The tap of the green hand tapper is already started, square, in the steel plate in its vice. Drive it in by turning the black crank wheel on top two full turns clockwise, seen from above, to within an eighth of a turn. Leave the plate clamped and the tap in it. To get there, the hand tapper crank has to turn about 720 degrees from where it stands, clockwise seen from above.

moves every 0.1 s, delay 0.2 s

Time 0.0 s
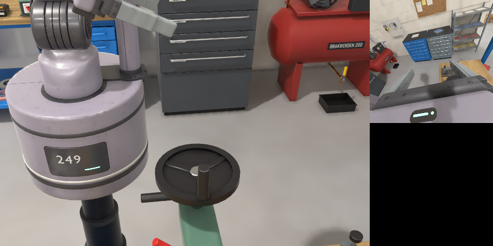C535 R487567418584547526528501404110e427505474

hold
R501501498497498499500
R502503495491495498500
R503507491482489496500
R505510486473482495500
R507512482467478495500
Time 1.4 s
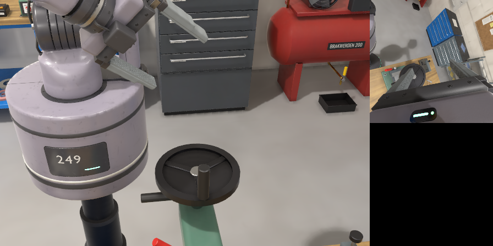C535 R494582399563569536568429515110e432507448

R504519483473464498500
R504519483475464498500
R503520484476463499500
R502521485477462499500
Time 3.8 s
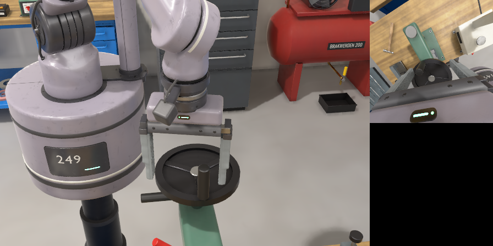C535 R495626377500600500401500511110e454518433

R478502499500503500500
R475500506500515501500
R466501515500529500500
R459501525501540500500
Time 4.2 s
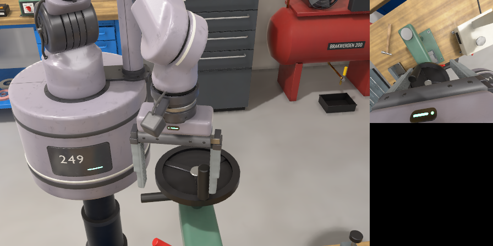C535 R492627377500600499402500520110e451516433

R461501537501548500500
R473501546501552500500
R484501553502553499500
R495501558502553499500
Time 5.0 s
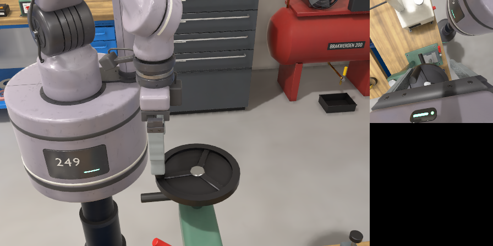C535 R485628404499600499517501599110e444508451

R553504532501550499500
R560504519501550498500
R564505506501550498500
R564506491500549498500
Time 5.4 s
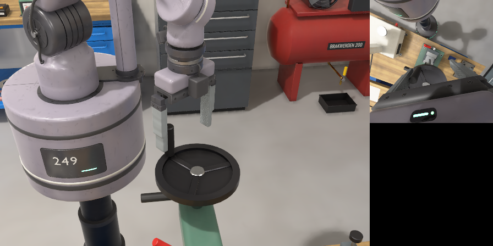C535 R500628414499600500585501553110e453511451

R561506477499549498500
R556506463499549498500
R548507452499548498500
R535507442499548498500
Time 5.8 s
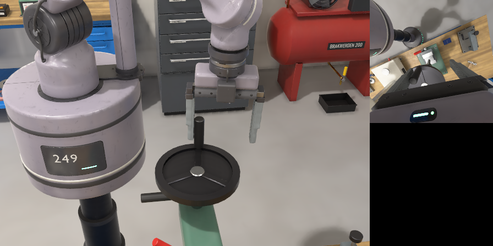C535 R518628408498600501596502473110e466518443

R522506435499548498500
R507506432498548499500
R492506431498548499500
R477506435498548499500
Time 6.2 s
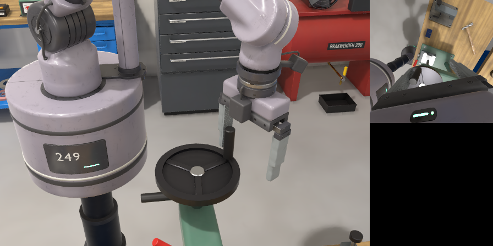C535 R525628389499600501546502411110e471527432

R463505441499548499500
R449505450499548500500
R440504460499546500500
R446504474499536500500
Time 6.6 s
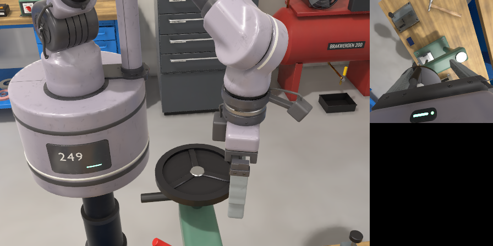C535 R511628370500600501458501409110e465528424

R459503486500523500500
R472503490500510501500
hold
R482503489
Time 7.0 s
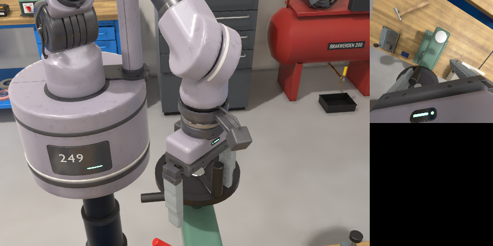C535 R502628368500600500429500430110e459524424

R482503489500496500500
hold
R483503490
R485503491
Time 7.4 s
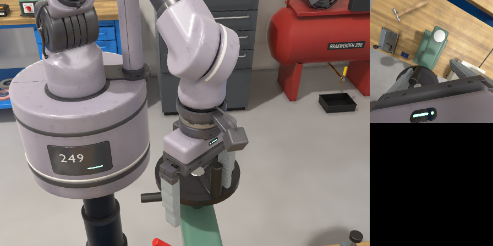C535 R502628368500600500429500429110e459524424

R493503496500493500500
R502503501500488500500
R503503504499481500500
R503501505499473500500
R504499506500461500500
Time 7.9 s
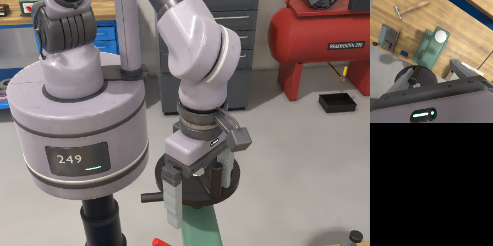C535 R502629368500600501438500422110e460525425

R502499505500450500500
R500500503500446500500
R499500503501446500500
R500499503501446500500
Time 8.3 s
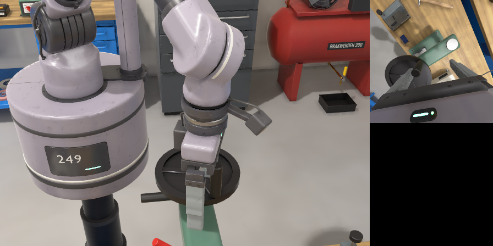C535 R503629370500600499509500400110e460524426

R501499503500447500500
R500499503500447500500
R499499503501446500500
R499500503501446500500
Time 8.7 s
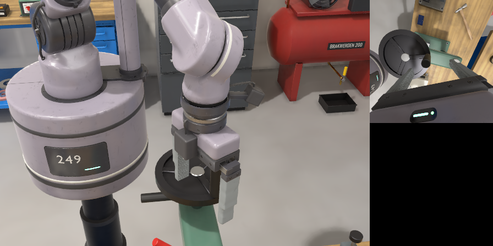C535 R503629371500600499580500440110e460523427

R499500503500447500500
R499500502500447500500
R499499502500447500500
R499499502500447500500
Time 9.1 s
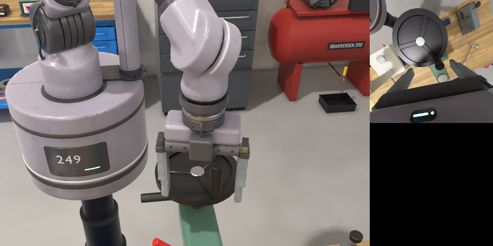C535 R503628373500600500600500509110e459522428

R499500503500446501500
R499500503500446501500
R499499502500447500500
R498499502500447500500
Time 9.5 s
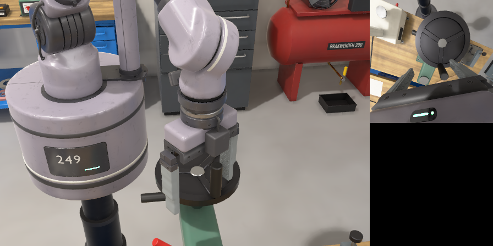C535 R502628374500600500560500580110e459522429

R497500502500446500500
R498500502500446500500
R498499502500447501500
R498499502500447501500
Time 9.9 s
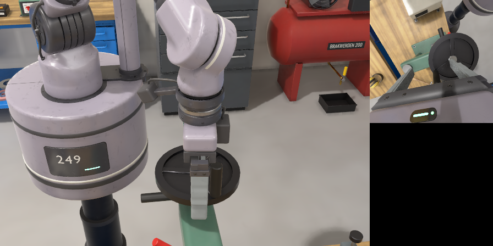C535 R501628375501600500481500598110e458521429

R497500502500446500500
R497500503500446500500
R496499503500449500500
R496499502500459500500
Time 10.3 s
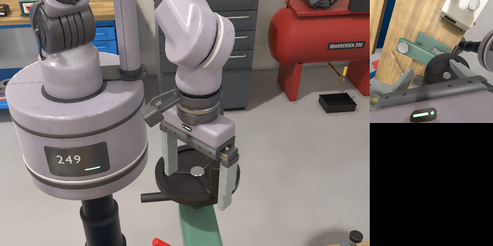C535 R500628376500600500409500542110e457520430

R496500501500470500500
R498500500500484500500
hold
hold
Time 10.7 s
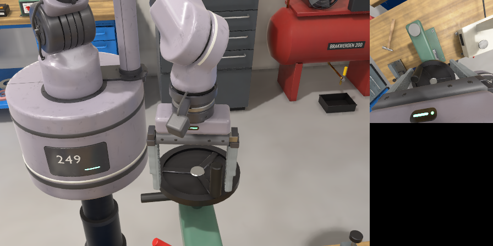C535 R499628376500600500400500495110e457519431

hold
R494500499
R488500498500501500500
R483500498500506500500
R474500499500515500500
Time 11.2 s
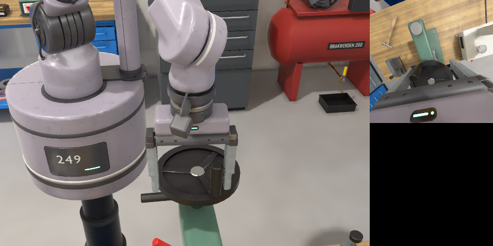C535 R498628376500600500400500496110e456519431

R462501504500530500500
R453501512501543500500
R454501526501551500500
R462501540501555500500
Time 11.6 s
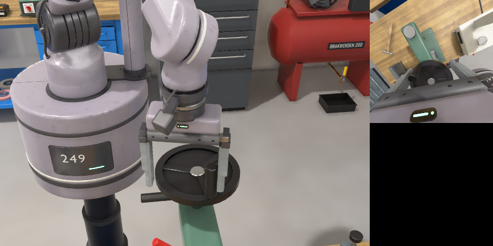C535 R490628379500600499407500536110e451515435

R474500550502556500500
R484500557502556499500
R496501561501555499500
R510501562501555499500
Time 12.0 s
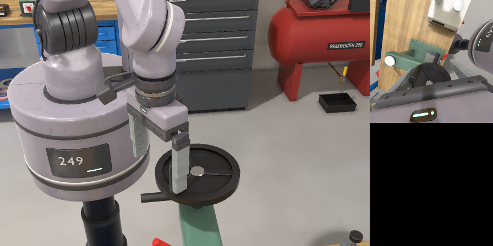C535 R483628392499600499466501594110e444510446

R527502557501554499500
R540502550501553499500
R551503538501552498500
R560504526501552498500
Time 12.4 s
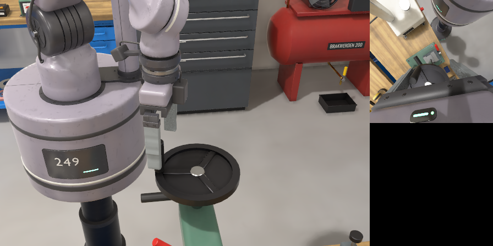C535 R490628409499600499551501586110e446509452

R565504510500552499500
R567505495500551499500
R565505478499551498500
R560506464499551498500
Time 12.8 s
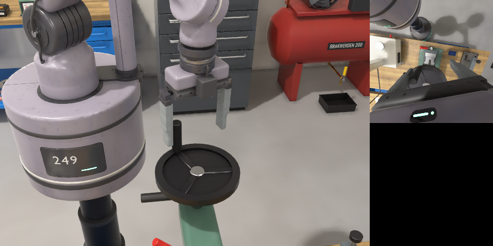C535 R508628413498600501598502517110e459513448

R550506450499550498500
R537506439499550498500
R521506432498549499500
R506506428498549499500
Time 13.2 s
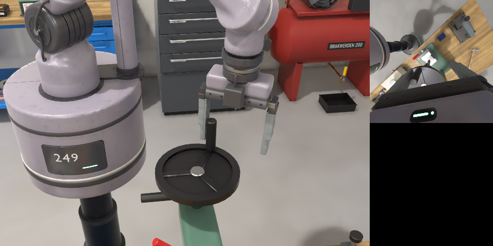C535 R523628402499600501583502445110e470523438

R489505429499550499500
R473505433499550499500
R458505441499550499500
R446504451499550499500
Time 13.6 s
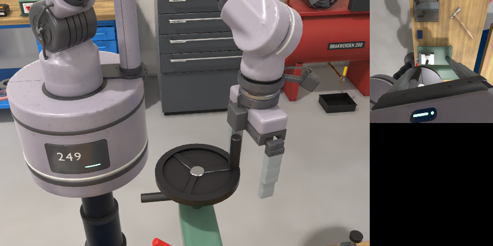C535 R522628381499600501514501401110e469529427

R434503465499550500500
R429503479500548500500
R439502492500537500500
R454502499500524501500
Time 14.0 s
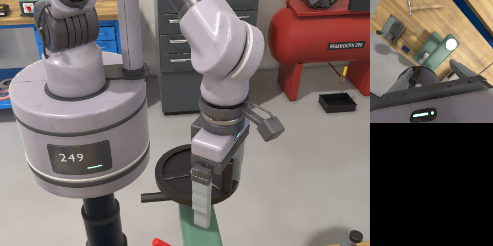C535 R504628368500600500435500424110e458524425

R469502500501510501500
hold
hold
R491502498
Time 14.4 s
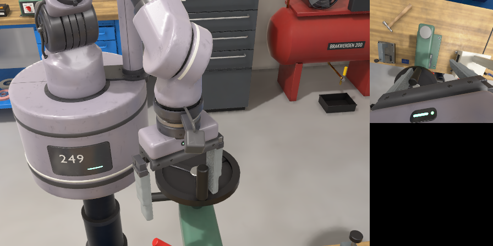C535 R494629368500600500412500452110e454521427

R500502500
R507499503
R512493506
R515483507497497498500
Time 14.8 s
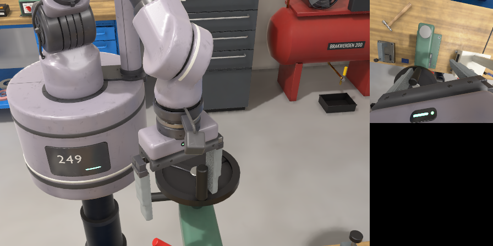C535 R494629368500600500413500450110e456522426

R513476506493494496500
R508472502488489494500
R507470499483485491500
R508469497478483490500
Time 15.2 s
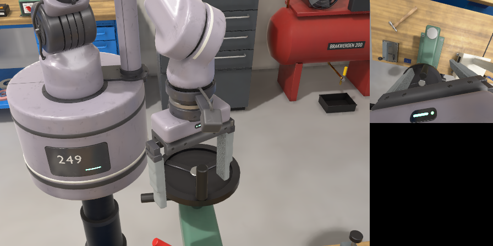C535 R500619370506599489419499442110e453516435

R507469497475482491500
R504470497474482493500
R502472496476484494500
R503480496482489496500
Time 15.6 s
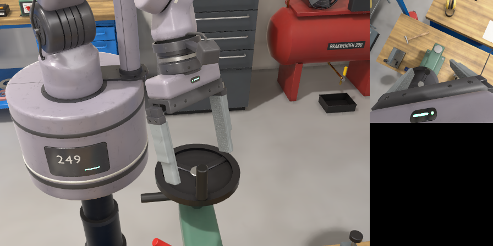C535 R503605369526588459437484424110e441508452

R503488497488494498500
R502495499494497499500
R500499500
hold
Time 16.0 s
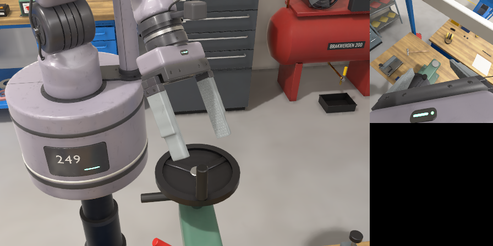C535 R504599368535577447445471422110e436506458

hold
hold
hold
hold
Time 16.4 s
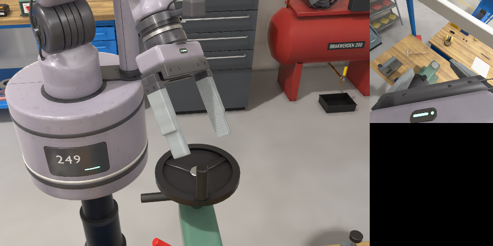C535 R504599368535577447445471422110e436506458

hold
hold
hold
hold
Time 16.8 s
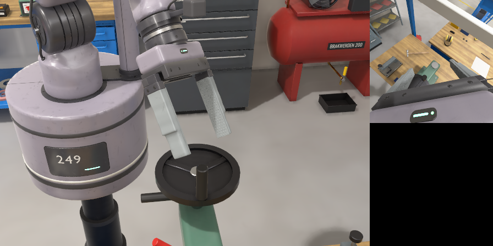C535 R504599368535577447445471422110e436506458

hold
hold
hold
hold
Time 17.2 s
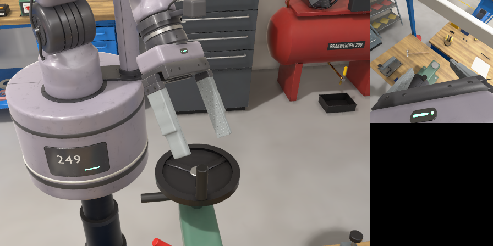C535 R504599368535577447445471422110e436506458

done
